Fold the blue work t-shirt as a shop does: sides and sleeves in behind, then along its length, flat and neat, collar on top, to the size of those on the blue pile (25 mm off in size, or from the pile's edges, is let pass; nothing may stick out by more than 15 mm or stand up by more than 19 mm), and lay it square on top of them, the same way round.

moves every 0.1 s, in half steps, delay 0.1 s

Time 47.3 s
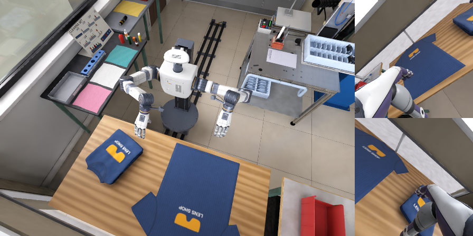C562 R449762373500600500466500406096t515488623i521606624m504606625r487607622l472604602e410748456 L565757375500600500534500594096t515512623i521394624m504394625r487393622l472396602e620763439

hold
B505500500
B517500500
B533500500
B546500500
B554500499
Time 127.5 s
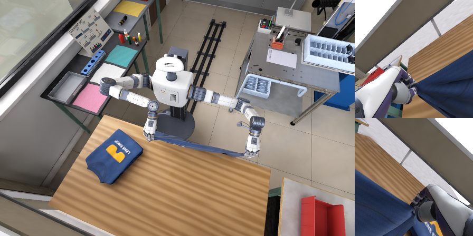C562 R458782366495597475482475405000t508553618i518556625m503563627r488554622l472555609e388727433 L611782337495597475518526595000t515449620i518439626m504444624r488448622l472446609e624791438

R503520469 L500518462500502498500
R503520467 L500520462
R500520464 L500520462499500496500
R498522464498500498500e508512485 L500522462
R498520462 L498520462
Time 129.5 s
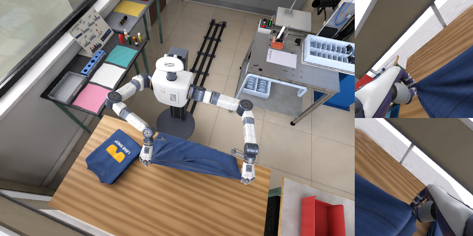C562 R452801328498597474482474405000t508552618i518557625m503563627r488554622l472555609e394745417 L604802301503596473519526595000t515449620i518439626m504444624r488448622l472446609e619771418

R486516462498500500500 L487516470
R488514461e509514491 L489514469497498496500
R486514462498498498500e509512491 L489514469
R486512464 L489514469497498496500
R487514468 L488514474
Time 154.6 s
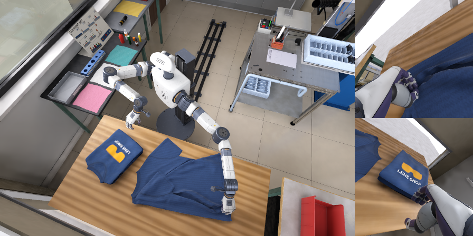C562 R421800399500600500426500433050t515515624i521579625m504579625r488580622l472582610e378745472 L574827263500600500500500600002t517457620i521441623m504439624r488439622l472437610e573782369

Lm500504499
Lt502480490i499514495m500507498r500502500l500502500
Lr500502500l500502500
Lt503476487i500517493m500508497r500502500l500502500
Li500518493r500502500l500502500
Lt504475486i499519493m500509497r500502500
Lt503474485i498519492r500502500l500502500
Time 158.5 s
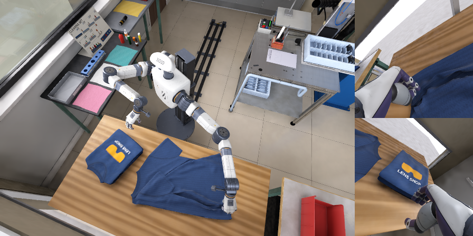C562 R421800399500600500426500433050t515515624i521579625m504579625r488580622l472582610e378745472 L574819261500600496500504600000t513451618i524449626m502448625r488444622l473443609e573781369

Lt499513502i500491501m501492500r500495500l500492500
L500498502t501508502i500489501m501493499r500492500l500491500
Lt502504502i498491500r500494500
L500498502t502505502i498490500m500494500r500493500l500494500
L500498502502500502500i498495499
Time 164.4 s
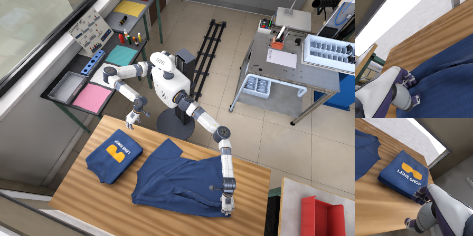C562 R421800399500600500426500433050t515515624i521579625m504579625r488580622l472582610e378745472 L573827265500600499497501600024t516466621i521430624m504426624r487426622l472424609e575783371

Lt499504502i500500501m500502501r500505500l501505500
hold
Lt499503501m500502500r500503500l500503500
Lt500497500i500503500m500503500r500503500
Lm500503500l500502500
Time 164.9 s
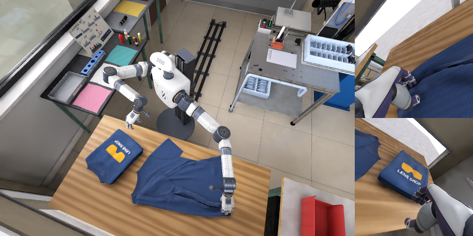C562 R421800399500600500426500433050t515515624i521579625m504579625r488580622l472582610e378745472 L573827265500600499497501600022t516469623i521432624m504430625r487434622l472432609e575783371

Lt501491498i500506499m500504500
Lt501488496i500508498m500505499r500502500l500502500
Lt501488496i500508498m500505499r500503500l500502500
Lt500491497i500506499m500505499r500503500l500503500
Lt500493498i500505499l500503500
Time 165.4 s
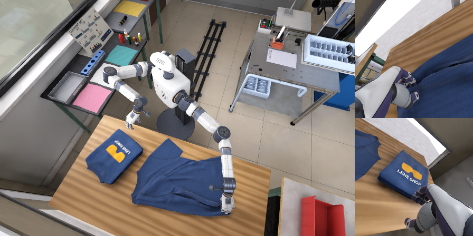C562 R421800399500600500426500433050t515515624i521579625m504579625r488580622l472582610e378745472 L573827265500600500497500600006t517459620i521439623m504436624r487437622l472435609e575783371

Lt500493498i500505499m500503500r500502500
Lt500492498i500506499m500503500r500502500l500502500
Lt500492497i500507498m500504499r500503500l500502500
Lt500491497l500502500
Li499508498m500504499r500503500l500502500
hold
Lt500490496l500501500
Li500508498m501504499l500502500
Lt500489496r500502499
Li500509497
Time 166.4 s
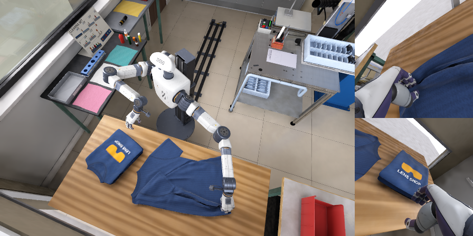C562 R421800399500600500426500433050t515515624i521579625m504579625r488580622l472582610e378745472 L573827265500600499497501600003t517459622i521441625m504440625r487443622l472441609e575783371

Lm500504499
Lt500488495r500501500
Lm500505498
Lr500501500l500501500
hold
L500500500
L500496500
L500488498
L500480498498500500500
L498472498496500501500
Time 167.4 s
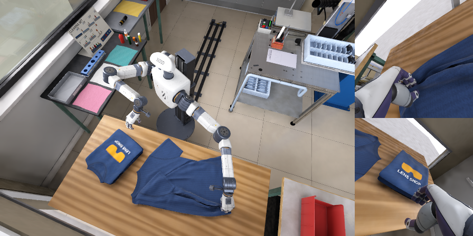C562 R421800399500600500426500433050t515515624i521579625m504579625r488580622l472582610e378745472 L573825265500600500497500600003t517459622i521441625m504441625r487444622l472443609e575783371

L498472500
L498472498496500501500i500509497
L498472498
L498472498498500498500
L498472498498500498500
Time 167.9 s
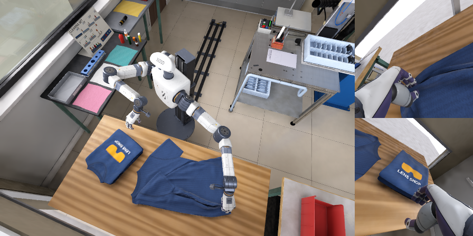C562 R421800399500600500426500433050t515515624i521579625m504579625r488580622l472582610e378745472 L573819264500600497496503600003t517458622i521441625m504441625r487444622l472443609e576783372

L498470498496500501500
L498472498496500501500
L498474498
L498476498498500500500
L500482498498500500500
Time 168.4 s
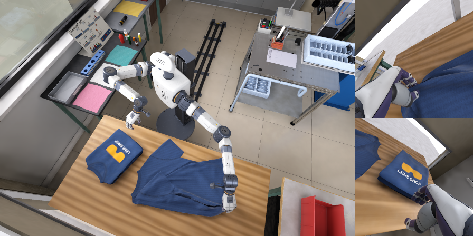C562 R421800399500600500426500433050t515515624i521579625m504579625r488580622l472582610e378745472 L572812264500600494497506600003t517458622i521441625m504441625r487444622l472443609e576782371

L500488500
L500494500
hold
hold
hold
hold
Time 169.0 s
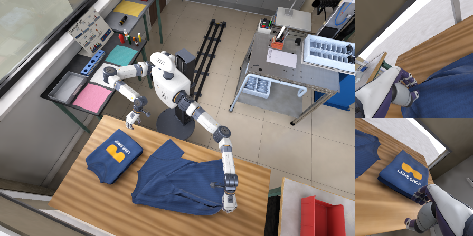C562 R421800399500600500426500433050t515515624i521579625m504579625r488580622l472582610e378745472 L572809264500600493497507600003t517458622i521441625m504441625r487444622l472443609e575781371

hold
L502504502
L502510502
L505518505502500500500
L505524507504502499500e503510506
L505528507e503516508
L505530507502502500500
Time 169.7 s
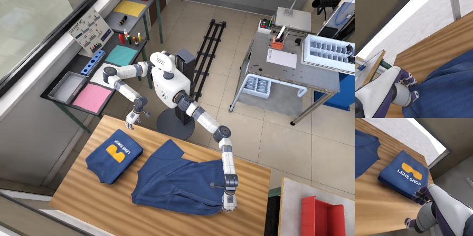C562 R421800399500600500426500433050t515515624i521579625m504579625r488580622l472582610e378745472 L573813265500600495497505600003t517458622i521441625m504441625r487444622l472443609e576783372

L507530507504502499500
L507532509504502501500
L505530507504502501500
L507530507
L507530507504502499500
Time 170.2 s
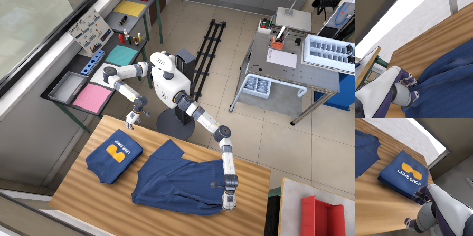C562 R421800399500600500426500433050t515515624i521579625m504579625r488580622l472582610e378745472 L574821267500600498499502600003t517458622i521441625m504441625r487444622l472443609e577785373

L506530509
L505522505
L503514504502500502500t500488496
L502508502t500493498i499506498m500502499r500499500l500498500
L502506502t499505501i499499500m500497500r500494500l500493500
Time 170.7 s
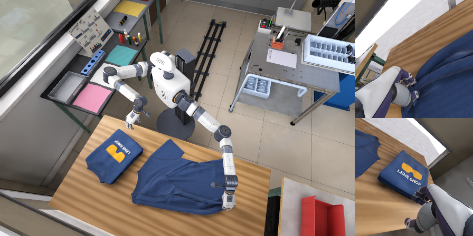C562 R421800399500600500426500433050t515515624i521579625m504579625r488580622l472582610e378745472 L575826268500600500500500600003t517458622i521441625m504441625r487444621l472443609e578786374

L502506500t498512502i500495500m500495500r500491500l500491500
Lt498513502i500495500m500495500r500491500l500492500
Lt498512502i500494501m500495501r500495500
Lt499511501i500492501m500493501r500494500l501495500
Lt499509500i500492501m500493501
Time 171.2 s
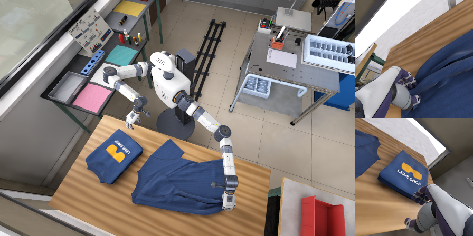C562 R421800399500600500426500433050t515515624i521579625m504579625r488580622l472582610e378745472 L575826268500600500500500600022t515472624i521437625m504435625r487435621l472433609e578786374

Lt500503500i500493501
Lt500498500i500495501r500500501
Lt501499500i500493501m500495501r500498500l500497500
hold
Lt500504500i501491500m500493501r500495500l500495500
Lt500503500m500494500
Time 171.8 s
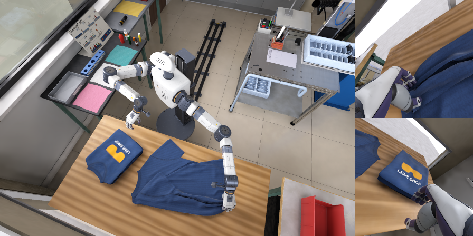C562 R421800399500600500426500433050t515515624i521579625m504579625r488580622l472582610e378745472 L575826268500600500500500600034t515477624i521428626m504428625r487430621l473428609e578786374

Li500494500
hold
Lt500504500i500495500m500496500r500497500l500497500
hold
Lt500506500i500494499m500494500r500495500l500495500
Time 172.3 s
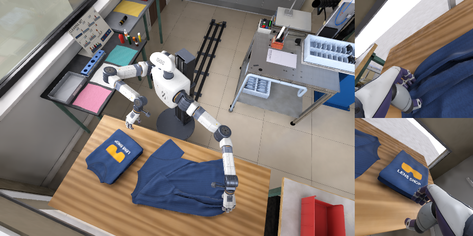C562 R421800399500600500426500433050t515515624i521579625m504579625r488580622l472582610e378745472 L575826268500600500500500600045t515481624i521421625m504422625r487425622l473423609e578786374

Lt500504500
Lt500505500i500493500m500494500r500495500l500495500
hold
Lt500506500i500493500m500493500r500495500l500496500
Ll500496500
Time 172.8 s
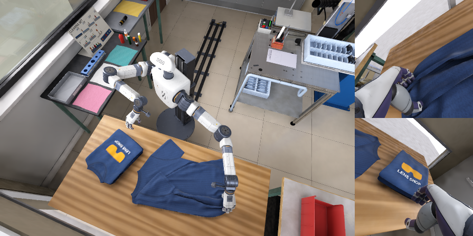C562 R421800399500600500426500433050t515515624i521579625m504579625r488580622l472582610e378745472 L575826268500600500500500600058t515487624i521414625m504415625r487418622l473416609e578786374

Li500497500m500496501
Ll500499500
Lt500503500i500498500m500497501r500497500l500498499
hold
Lt500505500i500495500m500494500r500494500l500497499
hold
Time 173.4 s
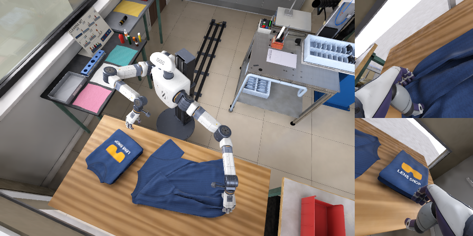C562 R421800399500600500426500433050t515515624i521579625m504579625r488580622l472582610e378745472 L575826268500600500500500600068t515493624i521410625m504411625r487413622l472411609e578786374

hold
Li500499500
Lt500504500i500497500m500495500r500497500l501498500
hold
Lt500505500i500495500m499493500r500495500l500496498
Ll499495498
